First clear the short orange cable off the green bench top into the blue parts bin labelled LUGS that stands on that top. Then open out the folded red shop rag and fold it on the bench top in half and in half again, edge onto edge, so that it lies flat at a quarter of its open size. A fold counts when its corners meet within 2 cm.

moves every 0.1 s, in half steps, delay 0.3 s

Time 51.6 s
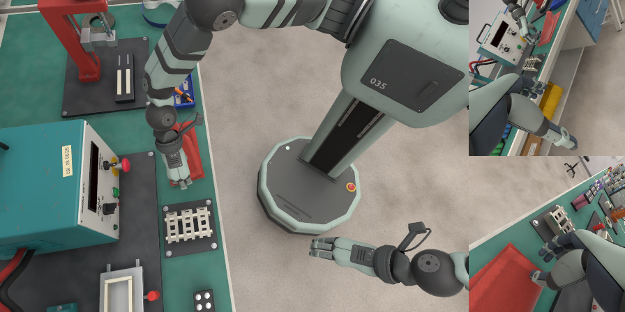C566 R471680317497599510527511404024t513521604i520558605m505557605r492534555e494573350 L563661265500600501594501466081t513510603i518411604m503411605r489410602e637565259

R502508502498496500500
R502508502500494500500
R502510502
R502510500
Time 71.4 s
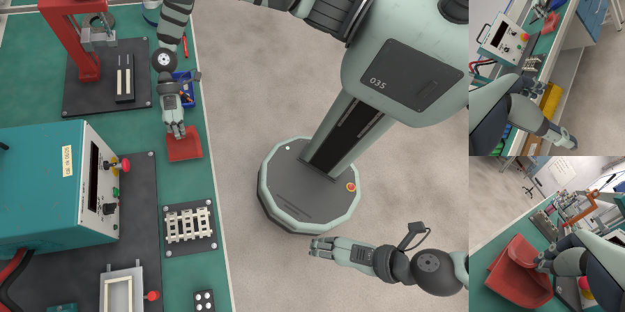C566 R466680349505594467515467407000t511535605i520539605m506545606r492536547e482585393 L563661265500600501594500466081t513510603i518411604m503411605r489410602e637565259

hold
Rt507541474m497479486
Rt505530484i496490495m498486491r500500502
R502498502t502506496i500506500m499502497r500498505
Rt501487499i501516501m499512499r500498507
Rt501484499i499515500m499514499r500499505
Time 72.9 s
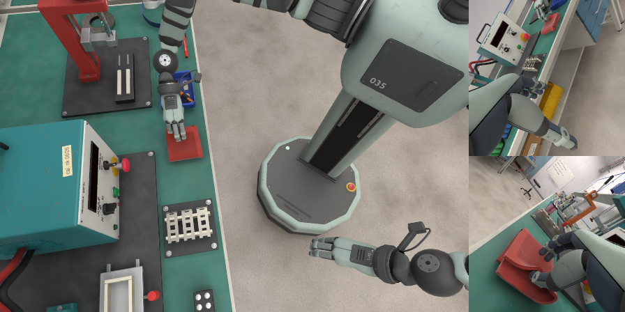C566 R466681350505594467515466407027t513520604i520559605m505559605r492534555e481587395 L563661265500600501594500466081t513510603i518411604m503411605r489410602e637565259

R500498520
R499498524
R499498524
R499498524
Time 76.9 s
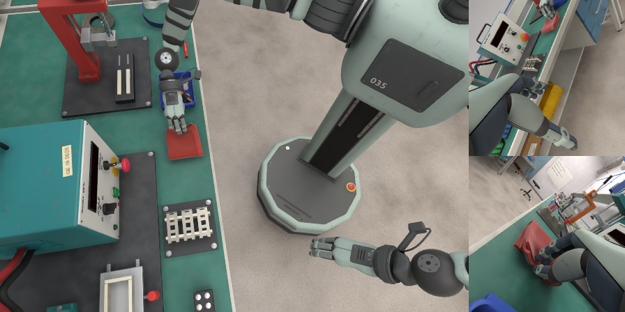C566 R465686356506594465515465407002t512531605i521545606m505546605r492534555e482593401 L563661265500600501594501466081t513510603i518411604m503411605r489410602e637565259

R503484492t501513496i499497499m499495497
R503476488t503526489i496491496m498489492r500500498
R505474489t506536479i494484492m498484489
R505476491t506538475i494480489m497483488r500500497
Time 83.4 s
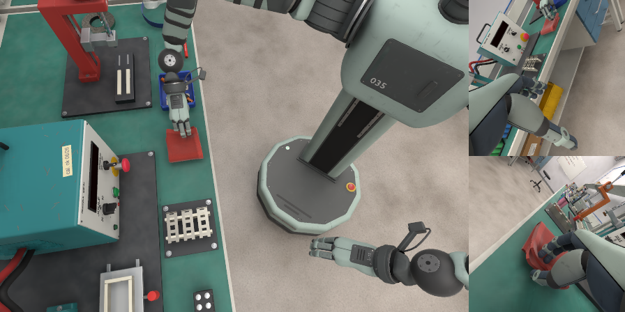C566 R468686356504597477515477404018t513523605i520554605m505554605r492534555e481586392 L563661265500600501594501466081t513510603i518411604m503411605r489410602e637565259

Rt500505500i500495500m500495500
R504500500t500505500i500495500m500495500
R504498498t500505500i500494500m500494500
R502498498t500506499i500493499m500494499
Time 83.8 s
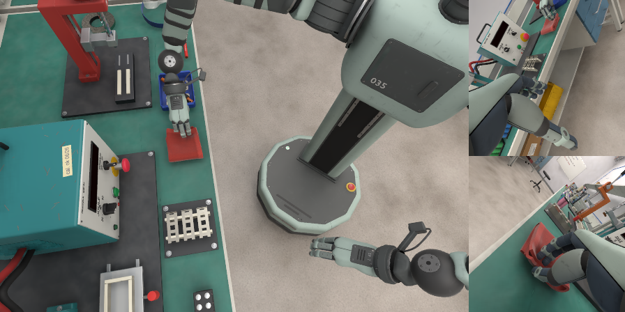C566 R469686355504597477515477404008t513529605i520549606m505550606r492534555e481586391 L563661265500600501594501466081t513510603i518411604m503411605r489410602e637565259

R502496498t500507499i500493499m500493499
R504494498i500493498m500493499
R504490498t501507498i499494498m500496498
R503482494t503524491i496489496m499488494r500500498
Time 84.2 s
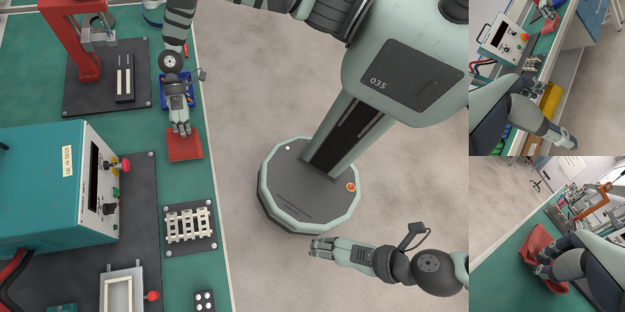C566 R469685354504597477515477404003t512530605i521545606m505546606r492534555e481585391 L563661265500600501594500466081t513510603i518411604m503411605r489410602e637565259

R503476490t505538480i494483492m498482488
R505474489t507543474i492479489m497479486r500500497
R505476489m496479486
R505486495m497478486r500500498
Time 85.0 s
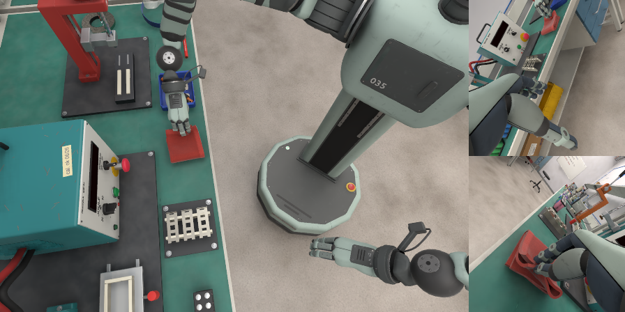C566 R469679352504597478515477404000t511532605i521542605m506545607r492534550e483579388 L563661265500600501594500466081t513510603i518411604m503411605r489410602e637565259

R505494493498498500500r500500498
R508488483494496499500r500501498
R509492479490494499500
R508500485486496498500
R504508497486498498500r500501499
R501512506488498499500
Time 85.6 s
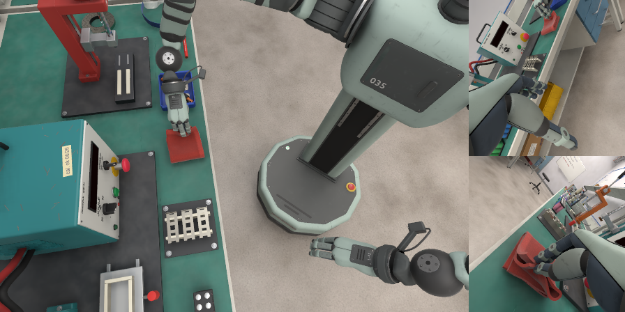C566 R470678349505597474517474405000t511532605i521542605m506545607r492535548e482580388 L563661265500600501594501466081t513510603i518411604m503411605r489410602e637565259

R501510510492500499500
R502504504
hold
hold
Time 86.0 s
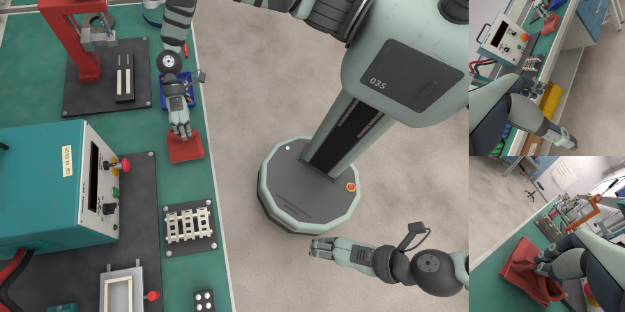C566 R470680349506594466518466408000t511532605i521542605m506545607r492536547e481586393 L563661265500600501594500466081t513510603i518411604m503411605r489410602e637565259

R506482487506498501500
R510466471514496504500
R516456452520496504500
R519458440522496505500
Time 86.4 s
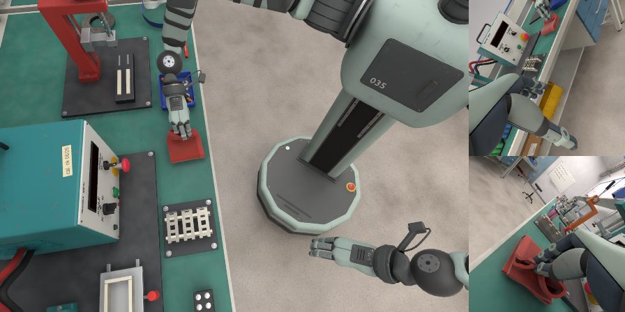C566 R470679348507594467518467407000t511532605i521542605m506545607r492536547e482584392 L563661265500600501594500466081t513510603i518411604m503411605r489410602e637565259

R520466432522496505500
R520478436520498504500
R516486448516498504500
R513490463510498503500
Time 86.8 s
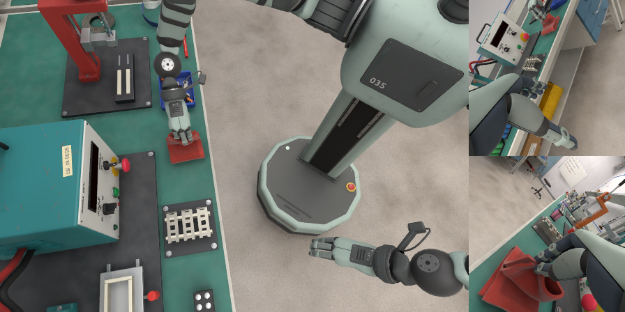C566 R473672338504598480521479405000t512532605i521542605m506545607r492536547e486571376 L563661265500600501594501466081t513510603i518411604m503411605r489410602e637565259

R508494481
R505496495502500500500t507542474
hold
hold
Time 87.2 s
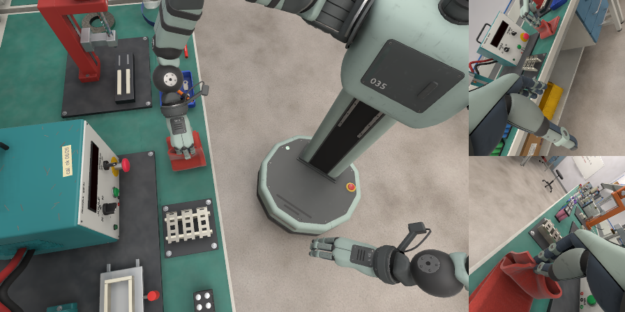C566 R475670329502599490523489403000t512532605i521541605m506545607r492536547e490566367 L563661265500600501594501466081t513510603i518411604m503411605r489410602e637565259

hold
hold
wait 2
R495498522492500499500
R489500543482500496500
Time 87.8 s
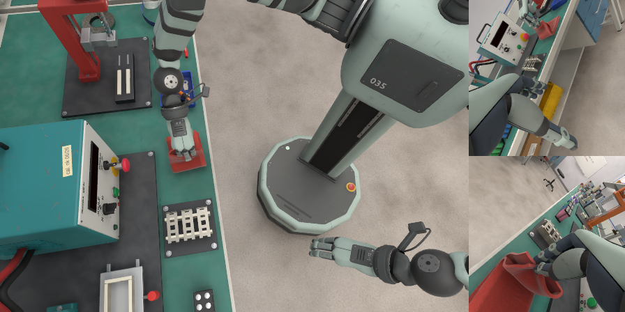C566 R475670329502599490523490403000t512532605i521542605m506545607r492536547e491566367 L563661265500600501594501466081t513510603i518411604m503411605r489410602e637565259

R484508563474500495500
R483520571472500495500
R484534569476502495500
R487540557480500496500
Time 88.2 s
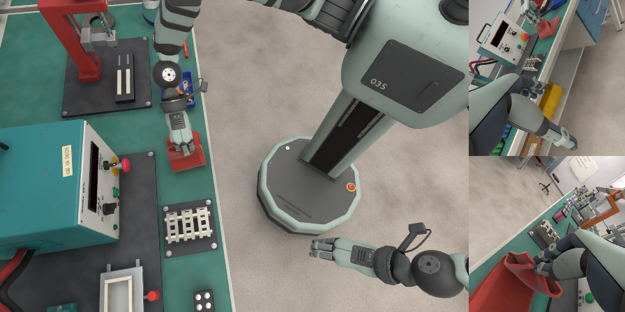C566 R473670335504598480522479405000t512532605i521542605m506545607r492536547e486570376 L563661265500600501594501466081t513510603i518411604m503411605r489410602e637565259

R493536539486500496500
R497528526
R501512512498500500500
R502502504
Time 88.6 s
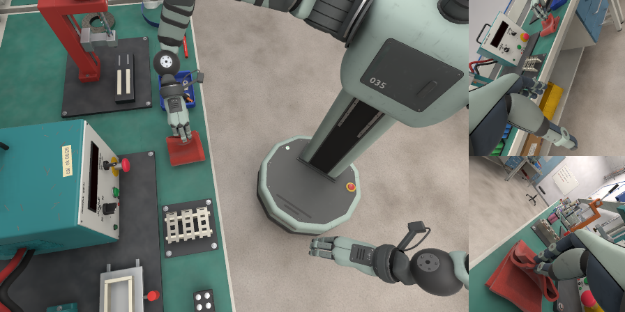C566 R470678346508594466521465409000t512532605i521542605m506545607r492536547e482584391 L563661265500600501594500466081t513510603i518411604m503411605r489410602e637565259

hold
hold
R502500500t506538478i494483491m497480487
R502502502t504521490i497495497m499492493r500499503
R502504504t502499498i500508500m499505498r500498507
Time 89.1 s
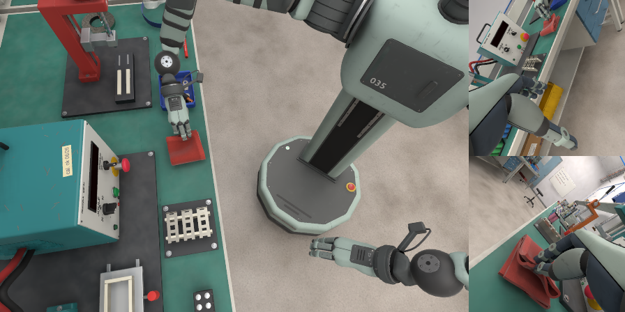C566 R470680348508593465521464409000t512532605i521542605m506545607r492536547e481587393 L563661265500600501594501466081t513510603i518411604m503411605r489410602e637565259

R501502506t501491500i500513500m499510499r500499506
R501500510t501489500i499513499m499509499r500499505
R501500512t501489500i499510499m500507500r500500503
R498500514t500496500i500503500m500502500
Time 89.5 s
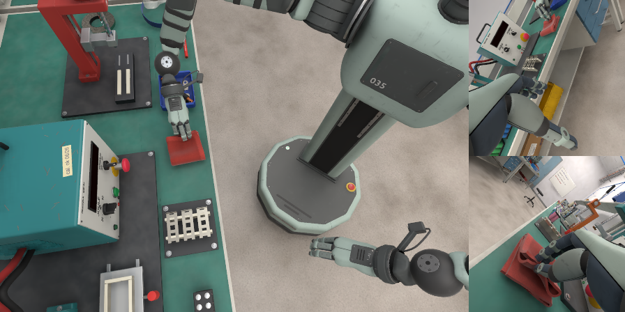C566 R470681349508593465521464409006t512531604i520549606m505550605r492534553e481588394 L563661265500600501594500466081t513510603i518411604m503411605r489410602e637565259

R498498518
R497498522t500501500i500498500
R497498524t500501500
R497498524i500499500
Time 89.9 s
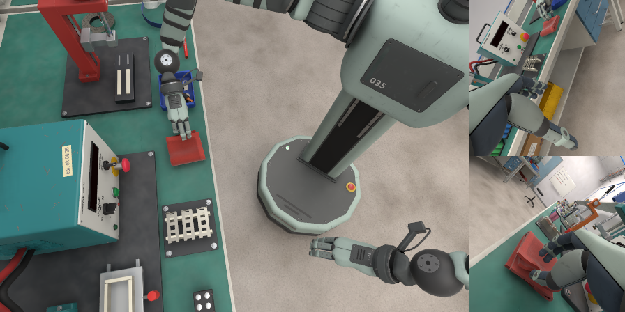C566 R469681351508593465521464409022t513522604i520557605m505556605r492534555e481588396 L563661265500600501594500466081t513510603i518411604m503411605r489410602e637565259

R497496526
R497492526
R497486524
R498480518
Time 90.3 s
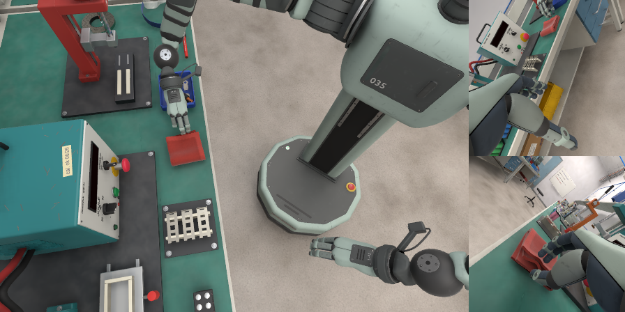C566 R468681356508593465521464409021t513523604i520556605m505556605r492534556e482589398 L563661265500600501594500466081t513510603i518411604m503411605r489410602e637565259

R499476512e505482509
R502482504e505486513
Re503492506
hold
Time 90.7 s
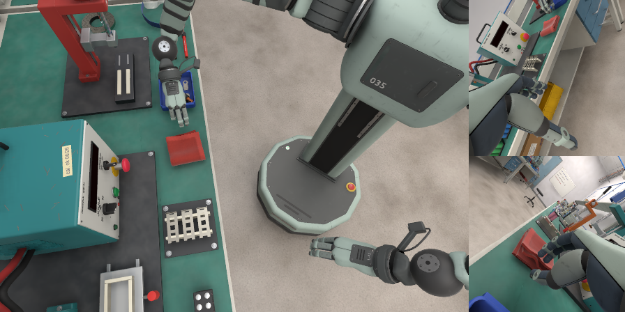C566 R467677360508593465521464409021t513523604i520556605m505556605r492534556e482587400 L563661265500600501594500466081t513510603i518411604m503411605r489410602e637565259

hold
R505500491506500501500t500498500i500502500m500502500
R508500481514500504500t500497500i500503500m500503500
R512500467522498505500
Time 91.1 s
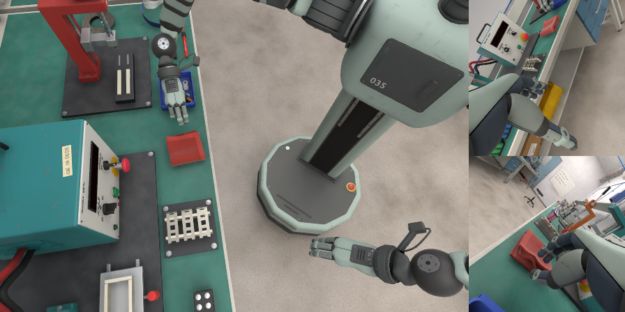C566 R467677360508593465521464409021t513523604i520556605m505556605r492534556e483586401 L563661265500600501594500466081t513510603i518411604m503411605r489410602e637565259

R515500460525498507500m500501500
R515500462525498507500
R512500467523498507500
R509500477516498504500
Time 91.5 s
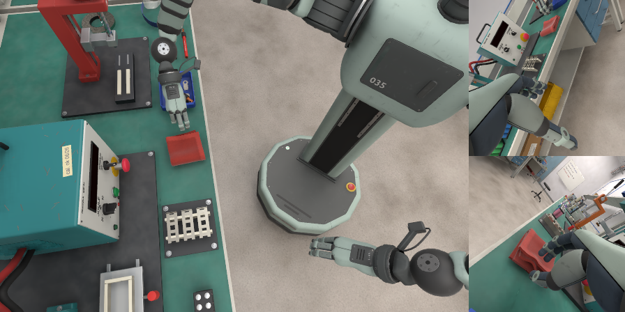C566 R469677354505598480523480405026t513520604i520558605m505559605r492534556e483579390 L563661265500600501594500466081t513510603i518411604m503411605r489410602e637565259

R508500485510498501500
R505500493506500501500
hold
hold
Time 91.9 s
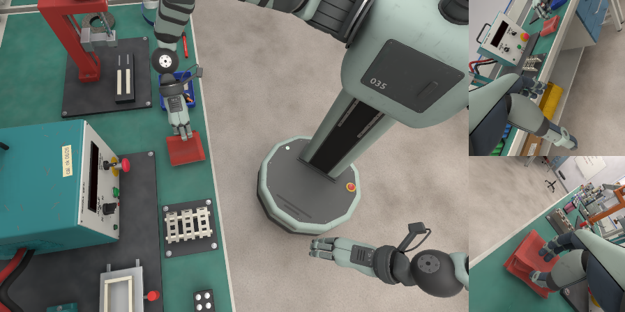C566 R470678350503600491524491403026t513520604i520558605m505559605r492534556e485574379 L563661265500600501594500466081t513510603i518411604m503411605r489410602e637565259

hold
R516500498500512500500
R531504498498522500500
R537514496498526502500
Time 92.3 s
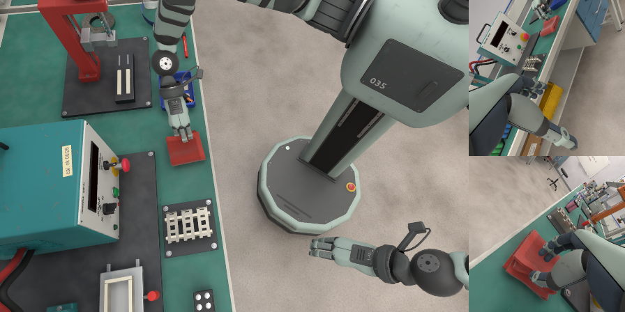C566 R470678350502600492524491403026t513520604i520558605m505559605r492534556e485574378 L563661265500600501594500466081t513510603i518411604m503411605r489410602e637565259

R532524498498524502500
R520530498498514500500
R510528501498506500500
R502516502
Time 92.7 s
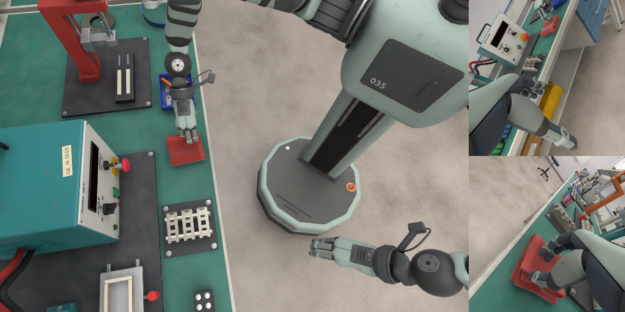C566 R476681349500600490508490401026t513520604i520558605m505559605r492534556e485574378 L563661265500600501594501466081t513510603i518411604m503411605r489410602e637565259

R502504500
hold
hold
R498486502502498500500
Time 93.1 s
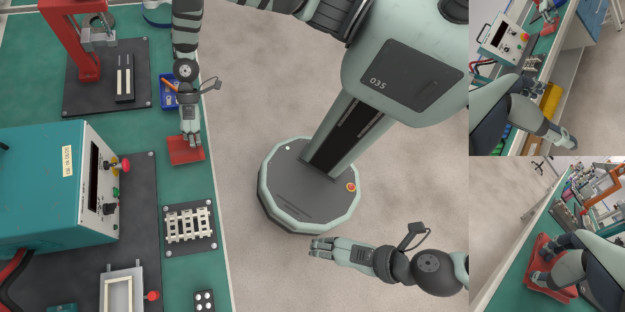C566 R477685349500599489505489401026t513520604i520558605m505558605r492534556e484577379 L563661265500600501594500466081t513510603i518411604m503411605r489410602e637565259

R494472503502494500500
R481468504502486500500
R469472504502480500500
R469480504502480500500
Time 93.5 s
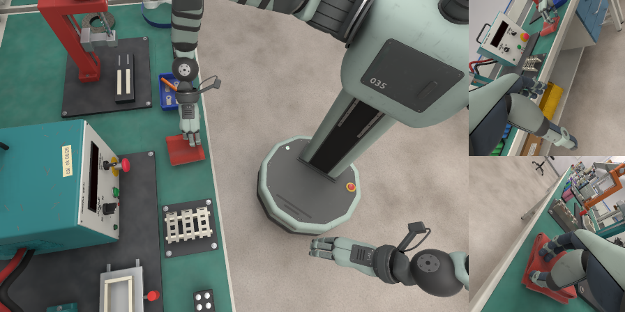C566 R476682349500600490507490401026t513520604i520558605m505558605r492534556e484575378 L563661265500600501594500466081t513510603i518411604m503411605r489410602e637565259

R477486503502484500500
R490492503
hold
hold
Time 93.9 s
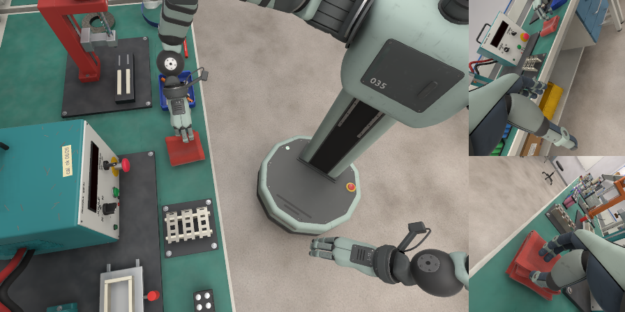C566 R470678350502600492521492403026t513520604i520558605m505558605r492534556e485573378 L563661265500600501594500466081t513510603i518411604m503411605r489410602e637565259

hold
R510498485510498503500
R518498470518498504500
R527496457525496507500
R529498457527496507500
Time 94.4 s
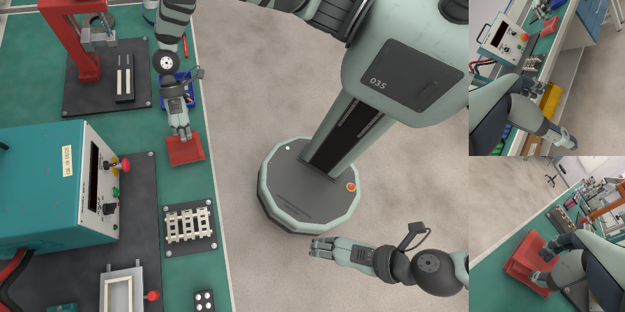C566 R470678349501600494521494402026t513520604i520558605m505558605r492534556e486572376 L563661265500600500594500466081t513510603i518411604m503411605r489410602e637565259

R524508471521496507500
R514522488516498504500
R506526503
R499522508
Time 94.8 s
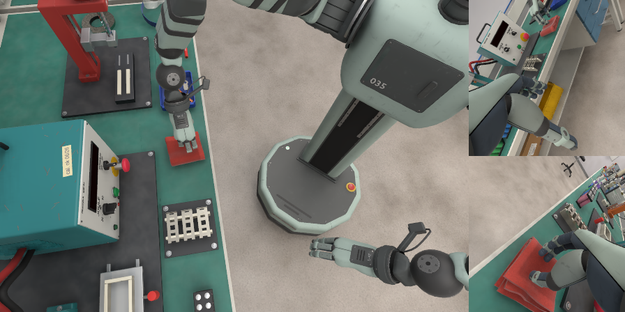C566 R475679341496599513524513404026t513520604i520558605m505558605r492534556e492567361 L563661265500600501594501466081t513510603i518411604m503411605r489410602e637565259

R499512508500500500500
R502504504
hold
hold
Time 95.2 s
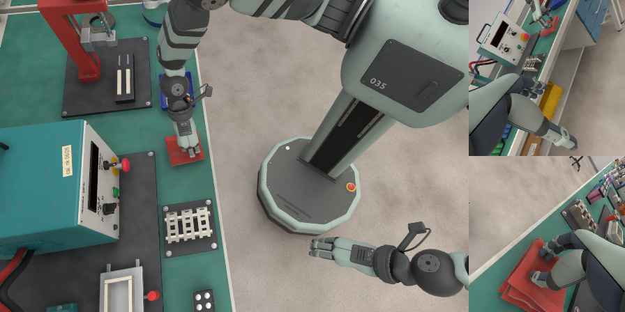C566 R475683342496599515524516404026t513520604i520558605m505558605r492534556e491570359 L563661265500600501594500466081t513510603i518411604m503411605r489410602e637565259

R500484504496500500500
R493470509490500497500
R482466516482500496500
R471476521476500495500
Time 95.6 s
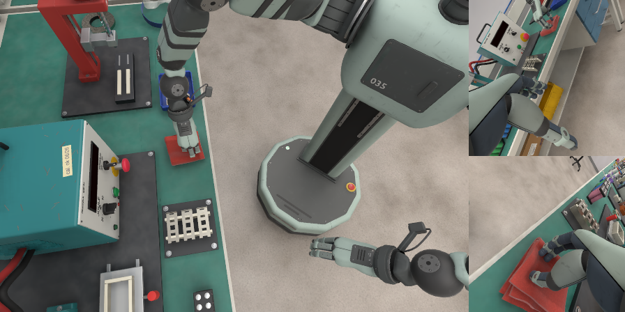C566 R475682342496599514524515404026t513520604i520558605m505558605r492534556e491570359 L563661265500600501594501466081t513510603i518411604m503411605r489410602e637565259

R471486521478500495500
R480492516484500496500
R491496509
R500496502498500500500
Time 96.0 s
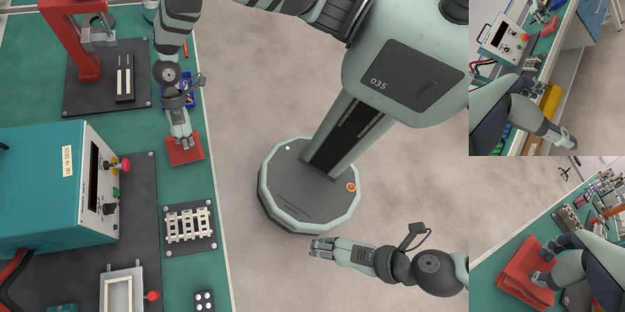C566 R469677346500600499524499403026t513520604i520558605m505558605r492534556e487570371 L563661265500600501594501466081t513510603i518411604m503411605r489410602e637565259

hold
R502498500
hold
R502500504498500500500t500502500i500498500m500498500
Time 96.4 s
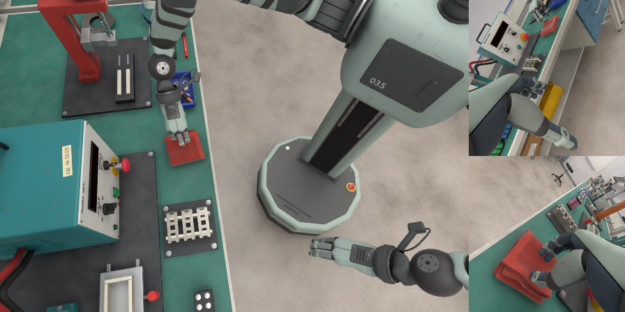C566 R468677346501600497524497403026t513520604i520558605m505558605r492534556e486571373 L563661265500600501594501466081t513510603i518411604m503411605r489410602e637565259

R500504516494496499500t500504500
R498512530492492499500t501511498i499495499m500495499r500500498
R498522536490490497500t500501500i500499500m500499500r499500500
R498530530490492497500t500498500r500500501
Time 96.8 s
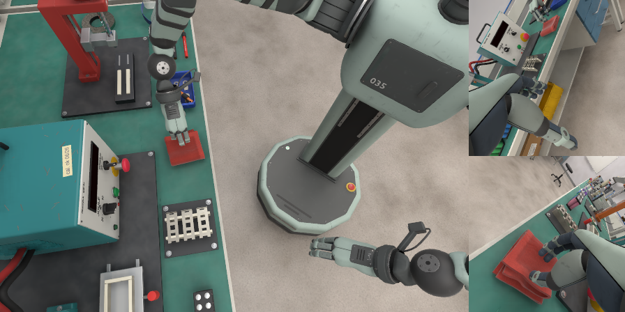C566 R468677347501600495525495403023t513522604i520557605m505557605r492534556e486572375 L563661265500600501594501466081t513510603i518411604m503411605r489410602e637565259

R500530518r500500501
R501524506i500501500m500501500
R504514500
hold
